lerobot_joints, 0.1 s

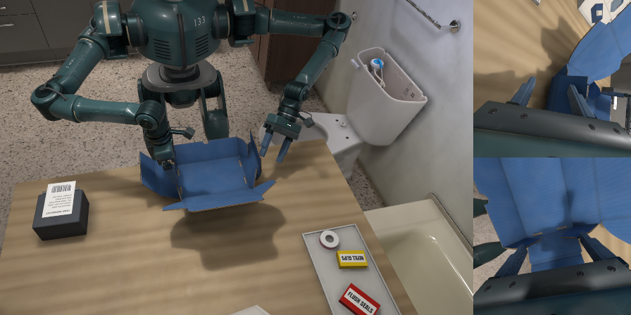R joints 79 34 -78 100 -95 87 -23, 466 -88 93, 3 18 -98, 100 -5 2, 104. L joints 98 70 -113 118 -106 29 66, 494 213 98, 55 -48 -69, -1 -83 56, 63. Torso joints 354. Base. Camera 1167 -98 924, -63 19 -75, 24 97 4
{"right_j1.pos": 78.7, "right_j2.pos": 34.0, "right_j3.pos": -77.7, "right_j4.pos": 99.9, "right_j5.pos": -95.2, "right_j6.pos": 87.2, "right_j7.pos": -22.8, "right_grip.pos": 94, "left_j1.pos": 98.1, "left_j2.pos": 70.2, "left_j3.pos": -113.0, "left_j4.pos": 118.5, "left_j5.pos": -106.3, "left_j6.pos": 29.3, "left_j7.pos": 66.0, "left_grip.pos": 58, "t1.pos": 354.3, "forward.pos": 0.0, "left.pos": 0.0, "turn_left.pos": 0.0}

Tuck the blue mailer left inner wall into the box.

{"right_j1.pos": 78.4, "right_j2.pos": 34.1, "right_j3.pos": -78.1, "right_j4.pos": 100.3, "right_j5.pos": -95.8, "right_j6.pos": 86.8, "right_j7.pos": -22.5, "right_grip.pos": 95, "left_j1.pos": 100.0, "left_j2.pos": 65.0, "left_j3.pos": -113.8, "left_j4.pos": 120.1, "left_j5.pos": -114.4, "left_j6.pos": 33.4, "left_j7.pos": 76.8, "left_grip.pos": 58, "t1.pos": 353.5, "forward.pos": 0.0, "left.pos": 0.0, "turn_left.pos": 0.0}
